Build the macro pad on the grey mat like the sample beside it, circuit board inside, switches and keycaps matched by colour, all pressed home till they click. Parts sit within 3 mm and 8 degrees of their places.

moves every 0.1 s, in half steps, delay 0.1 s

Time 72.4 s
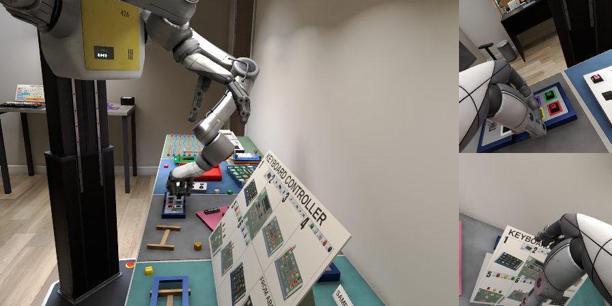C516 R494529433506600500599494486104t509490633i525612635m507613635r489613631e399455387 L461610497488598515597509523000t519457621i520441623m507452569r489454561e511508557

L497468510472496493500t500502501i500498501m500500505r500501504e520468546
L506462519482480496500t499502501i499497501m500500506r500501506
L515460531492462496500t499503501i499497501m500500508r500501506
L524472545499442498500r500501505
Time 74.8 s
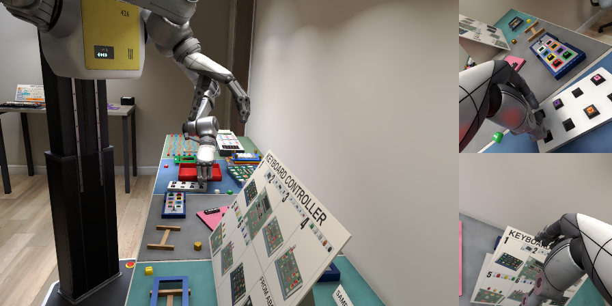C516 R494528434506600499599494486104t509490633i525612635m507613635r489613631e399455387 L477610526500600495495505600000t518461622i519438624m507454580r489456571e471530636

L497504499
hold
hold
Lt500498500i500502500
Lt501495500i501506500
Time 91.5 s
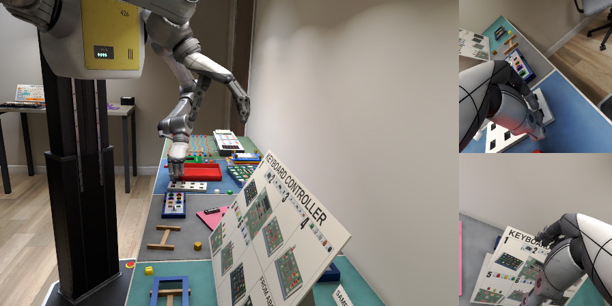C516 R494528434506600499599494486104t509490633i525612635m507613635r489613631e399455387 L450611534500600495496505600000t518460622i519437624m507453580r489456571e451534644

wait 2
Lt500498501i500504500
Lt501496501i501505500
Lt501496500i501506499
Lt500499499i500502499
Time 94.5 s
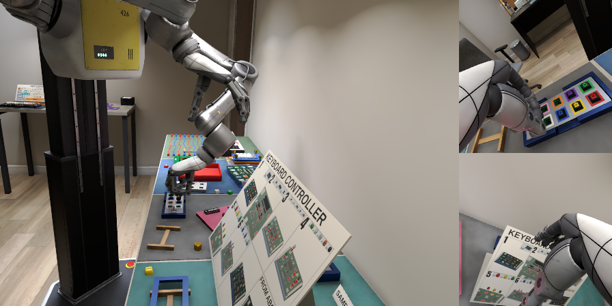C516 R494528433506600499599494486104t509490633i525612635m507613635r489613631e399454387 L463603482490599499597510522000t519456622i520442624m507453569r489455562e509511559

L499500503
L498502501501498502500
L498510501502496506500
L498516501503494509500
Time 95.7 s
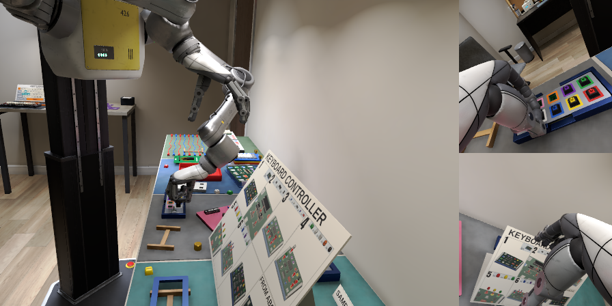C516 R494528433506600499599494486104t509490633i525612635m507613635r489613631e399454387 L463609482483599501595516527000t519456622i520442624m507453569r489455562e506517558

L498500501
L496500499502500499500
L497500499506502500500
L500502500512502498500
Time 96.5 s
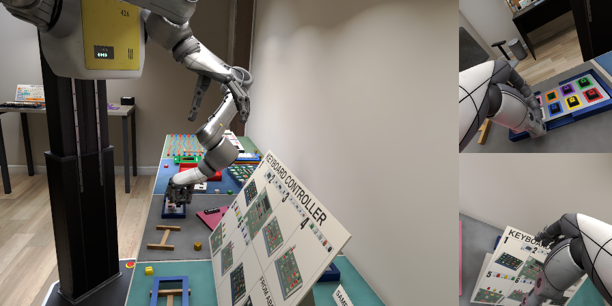C516 R494528434506600499599494486104t509490633i525612635m507613635r489613631e399454387 L463611482485598515595510528000t519457621i520442623m507453569r489455562e504516550

L499524503
hold
hold
hold
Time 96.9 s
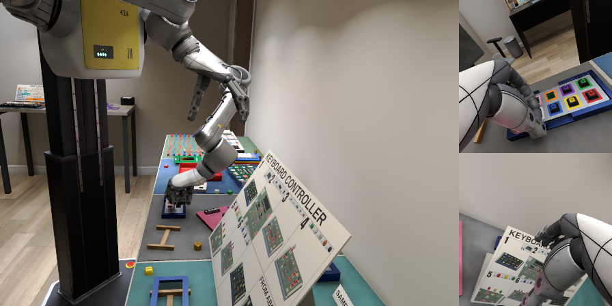C516 R494528434506600499599494486104t509490633i525612635m507613635r489613631e399455387 L463611482486597518596509528000t519457620i520442622m507453569r489455562e503516548

L501506502t500496500i500504499m500499500r500499499
L499492503497500499500t500499500i500501500m500499500r500500499
L499484503489500498500t500501500i500500499m500501500r500501500
L497476505479498494500t500501499i500500499m500501500r500501501
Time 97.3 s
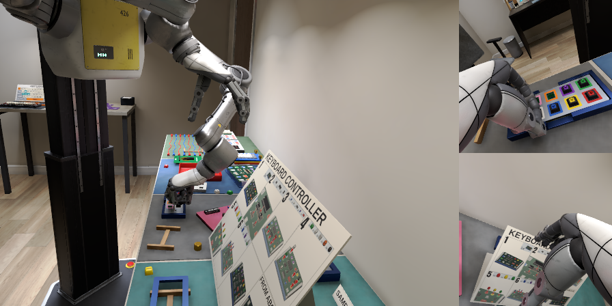C516 R494529433506600500599494486104t509490633i525612635m507613635r489613631e399455387 L463611482487598516596508528000t519457621i520442623m507452569r489454561e505515550

L497472510472498493500t500501500i500498500m500501502r500501502
L496466514474496492500t500502501i500497501m500500506r500501505
L495456529483484493500i499497501m500500507r500501506e530466564
L495450548492466496500t499502501i499498501m500500507r500501506e532456582
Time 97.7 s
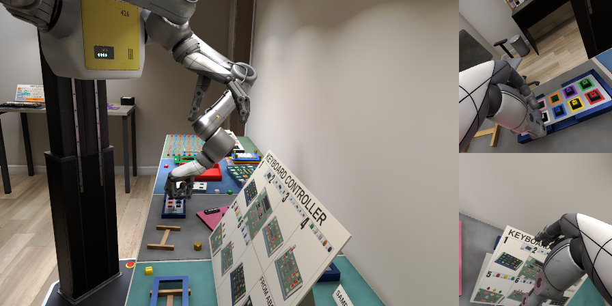C516 R494528434506600499599494486104t509490633i525612635m507613635r489613631e398454387 L463606483491600501596508528000t518458621i520440622m507453572r489456564e509512558

L494458576499446498500i499499501m500500505r500500504e524466621
L489470599500430500500t500502501r500500503e492508670
L482484610500424500500m500499502e448556708
L481494612500420500500e399584718
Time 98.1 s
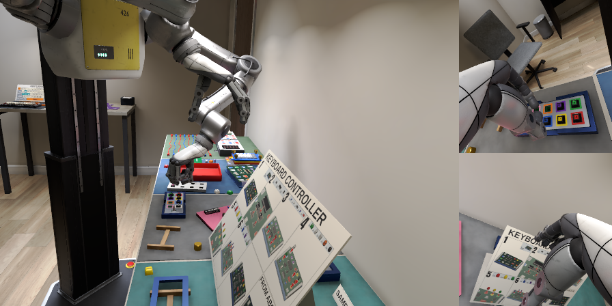C516 R494529433506600500599494486104t509490633i525612635m507613635r489613631e399454387 L462597499495600496576507564000t518460622i519437624m507454579r489456571e509510594

L483502611500420500500e363584707
L487508610499420498500
L489522605501422497500
L491536598503428497500
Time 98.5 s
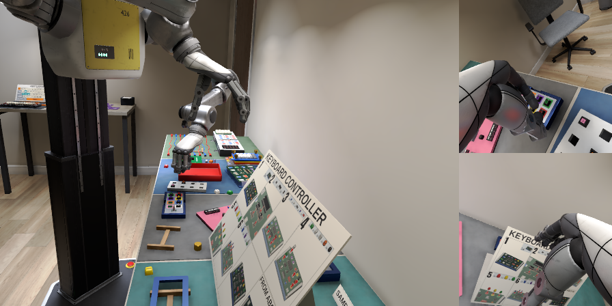C516 R494528434506600499599494486104t509490633i525612635m507613635r489613631e399454387 L460596518497600494537507593000t518461622i519437624m507453580r489456571e488522625

L492546577503444497500
L495544553503464497500
L498530526501482497500
hold
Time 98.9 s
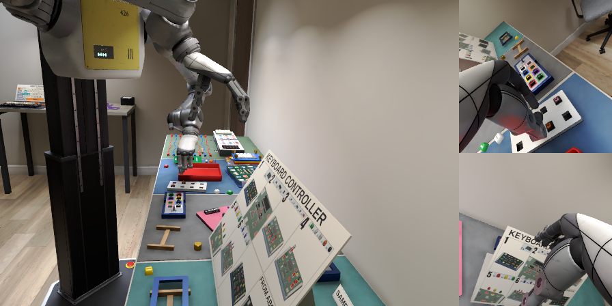C516 R494528434506600499599494486104t509490633i525612635m507613635r489613631e399455387 L458604534500600494497506600000t518461622i519437624m507453580r489456571e456530645

L501504502502498499500
L499502503
hold
hold
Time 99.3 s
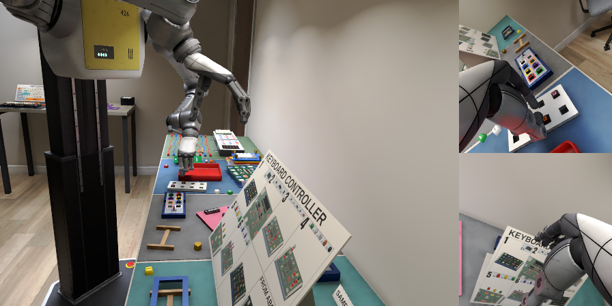C516 R494529434506600499599494486104t509490633i525612635m507613635r489613631e399455387 L459605535500600495495505600000t518461622i519437624m507453580r489456571e456530645

hold
L498514501
L499530503500502500500
L499532503
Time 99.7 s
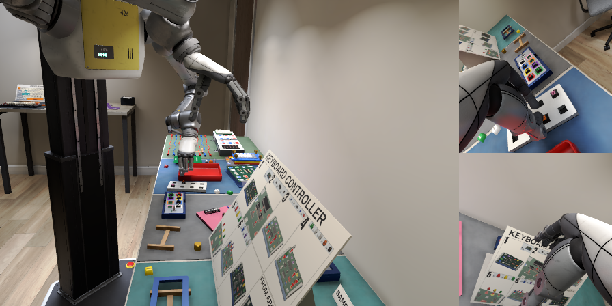C516 R494528434506600499599494486104t509490633i525612635m507613635r489613631e399455387 L458606535500600495495505600000t518461622i519437624m507453580r489456571e455530645

L498522501
L497512499
L498504501
hold
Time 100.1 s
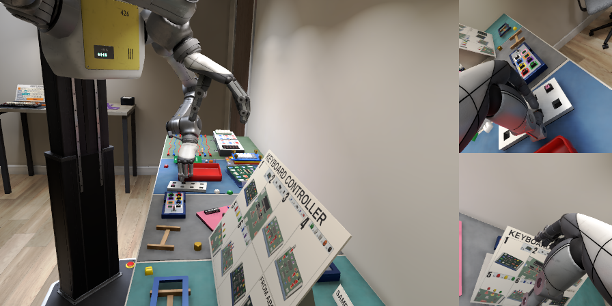C516 R494528434506600499599494486104t509490633i525612635m507613635r489613631e399455387 L458611535500600495496505600000t518461622i519437624m507453580r489456571e454532644

hold
Lt500497500i500503500
Lt501495500i501505500
Lt501495500i501505500
Lt501496500i501505500
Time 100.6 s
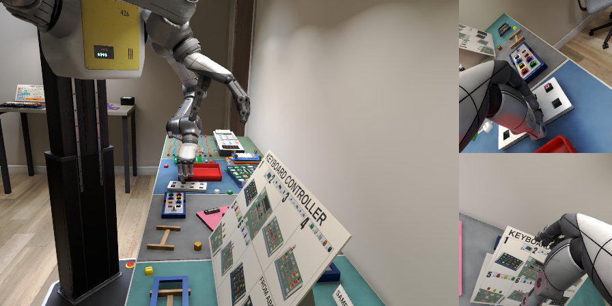C516 R494528434506600499599494486104t509490633i525612635m507613635r489613631e399455387 L459611535500600495496505600000t518458622i519440624m507453580r489456571e454532644

Lt500497499i500503499m500500499
Lt501494498i501506497m500500496r500500497
hold
L498496501i501507497m500500497r500500497
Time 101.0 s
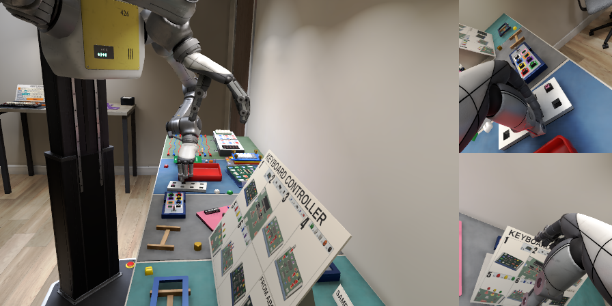C516 R494528434506600499599494486104t509490633i525612635m507613635r489613631e399455387 L459611535500600495496505600000t519456623i520442624m507453578r489456570e454532644

L498492501m500500497r500500497
L498486501m500500497r500500497
L498480501t501493497m500500497r500500497
L498472501t501493497i501506496m500500497r500499497
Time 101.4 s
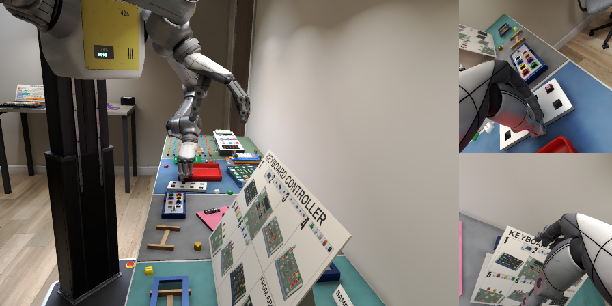C516 R494528434506600499599494486104t509490633i525612635m507613635r489613631e399455387 L458610535500600495496505600000t518456623i519442625m507453574r489456566e455532644

L498462488500510500500
L497450467498526501500m500500497r500499498
L495448442498548501500
L495454423498566501500m500499498r500499498
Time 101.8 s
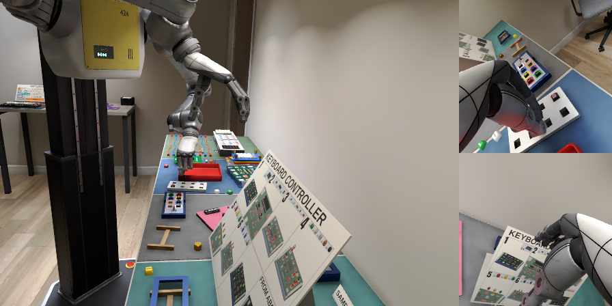C516 R494528434506600499599494486104t509490633i525612635m507613635r489613631e399455387 L458601531500600494508506599000t519456623i519442624m507452570r489455562e469527639

L494468413499576503500
L493484410499580503500
L492494408497580505500
L493498410499580504500
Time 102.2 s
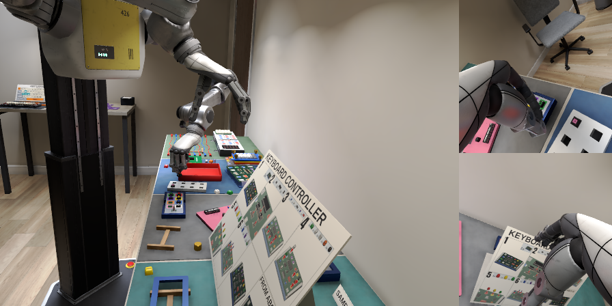C516 R494529434506600499599494486104t509490633i525612635m507613635r489613631e399455387 L457596515497600494552507585000t519456623i519442624m507452569r489454561e495519618

L495504411499578504500e604392258
L498516414501574502500e556414268
L497524423501564502500
L493528441501548502500
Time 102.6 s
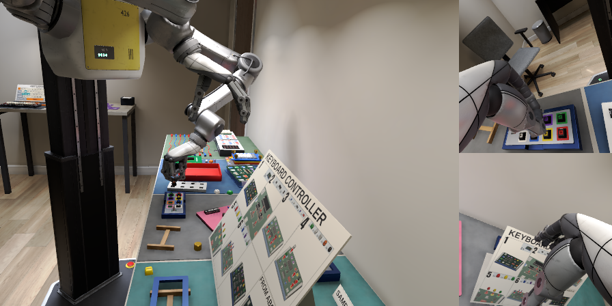C516 R494528434506600499599494486104t509490633i525612635m507613635r489613631e399454387 L456599498492600496588509546000t519456623i519442624m507452569r489454561e515501574

L490524465501530504500
L494514489501514502500
hold
Lt500494498i501506497
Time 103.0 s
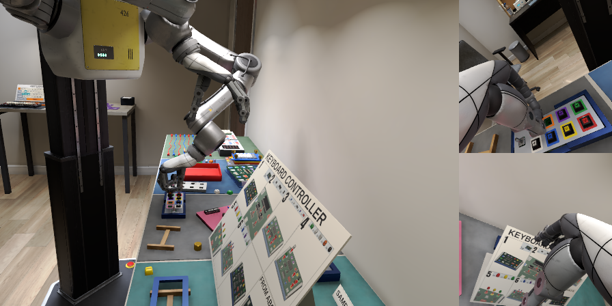C516 R494528433506600499599494486104t509490633i525612635m507613635r489613631e399454387 L455603489490599499597511523000t519456623i519442624m507452569r489454561e512504557

Lt500496498i501504498m500500501r500500501
L498506501t500496498m500501503r500500503
L496518501502494499500t500496498r500501503
L496526501504492499500t500496499m500501503
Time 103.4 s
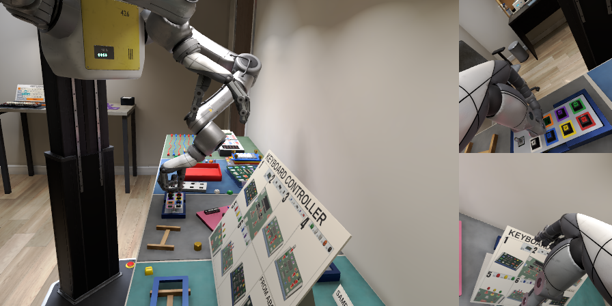C516 R494528433506600499599494486104t509490633i525612635m507613635r489613631e399454387 L455604489490599499597510523000t519456622i520442624m507452571r489454563e512505557

L497522503
L499514504
L501510504r500500501
L501506502
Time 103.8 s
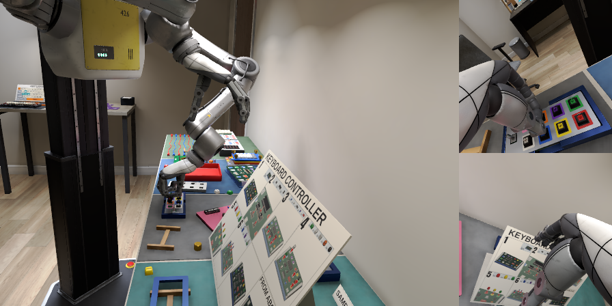C516 R494528434506600499599494486104t509490633i525612635m507613635r489613631e399454387 L455609489490600500596510527000t519456623i520442624m507453573r489455564e511508557

L501502502
L499500503
L496500501
L494500500503500501500
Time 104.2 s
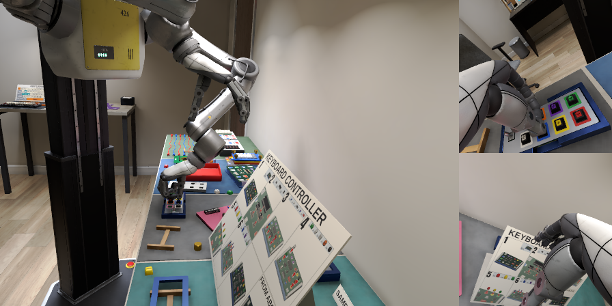C516 R494528433506600499599494486104t509490633i525612635m507613635r489613631e399454387 L455610489490600500596509527000t519456623i520442624m507453573r489455565e510508557

L497502499509500501500e495500480
L499506498516500503500
L501512497525502506500
L501516497525502506500
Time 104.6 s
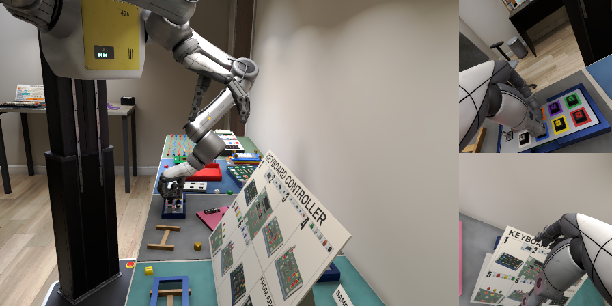C516 R494528434506600499599494486104t509490633i525612635m507613635r489613631e399454387 L455610489489599506596509527000t519456623i520442624m507453573r489455565e510509554

L499522498516500503500
L498524501t500495499i500505498
Lm500500499r500500499
Lt501494499i501506498
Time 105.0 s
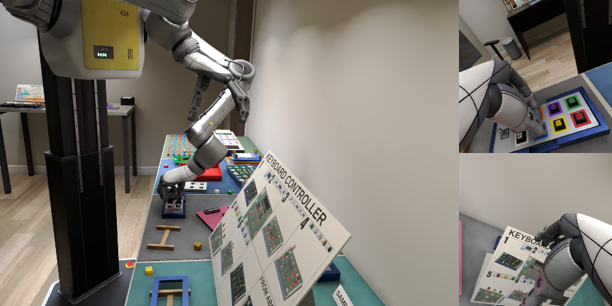C516 R494528434506600499599494486104t509490633i525612635m507613635r489613631e399455387 L455611489486597517596509528000t519457621i520442623m507453573r489455565e507510549

Lt501493499m500499498r500499498
Lt501493499m500499498r500499498
L499514503t500496500i500504500m500500499r500500499
L499500503t500500501i500501500m500501501r500501501
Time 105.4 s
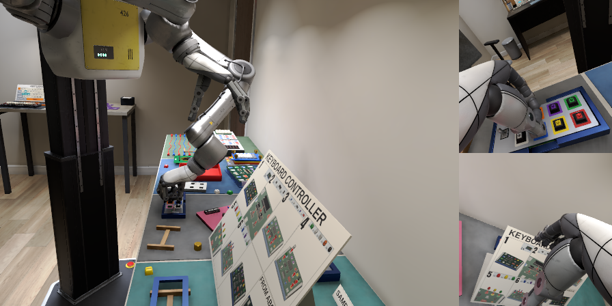C516 R494528434506600499599494486104t509490633i525612635m507613635r489613631e399455387 L455611489486598517596509528000t519457621i520442622m507452571r489454563e507511549

L499488503496500499500t500501500i500499500e507488502
L499482504485500494500e515480518
L498476507476500491500t500502500i500498500m500500501r500500501e520476533
L495470510472500493500i499498501m500500504r500501504e522474541
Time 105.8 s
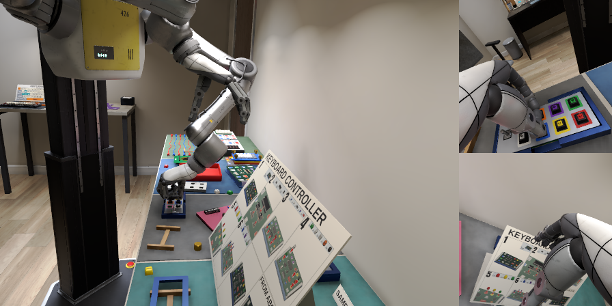C516 R494529433506600500599494486104t509490633i525612635m507613635r489613631e399455387 L455610489488598513596508528000t518457621i520441623m507453572r489455564e509508550

L495464516477490493500t499502501i499498501m499500506r500501505
L496460531487474494500i499498501m499500506r500501505
L494464544495456497500m500500502e521476581
L489476554498446501500t500501500m500500502r500500502e498532636
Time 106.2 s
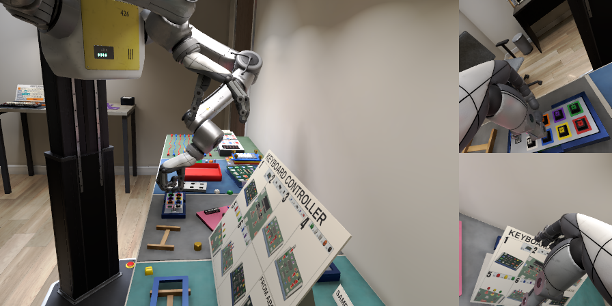C516 R494528434506600499599494486104t509490633i525612635m507613635r489613631e399454387 L455603491493600498594507534000t518460622i519438624m507453577r489457569e514500559

L483488561499440503500m500499502e462588680
L483496569500432500500r500500501e423614702
L487500574501426497500
L490504575501422497500m500500501
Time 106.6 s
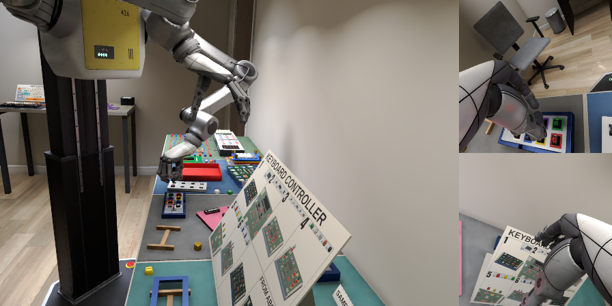C516 R494528434506600500599494486104t509490633i525612635m507613635r489613631e399454387 L453599502494600495572508569000t518460622i519438624m507453579r489457571e508513592

L489506573501422497500
L488512572501424497500
L489520567501430497500e320562616
L491530556501444497500e341548579
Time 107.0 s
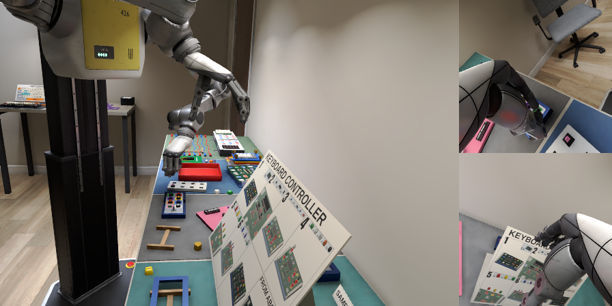C516 R494528434506600499599494486104t509490633i525612635m507613635r489613631e399454387 L450600519497600494521506598000t518460622i519438624m507453580r489457571e470534632

L495534542503460497500
L499524522503478497500
L499512509
L501504502
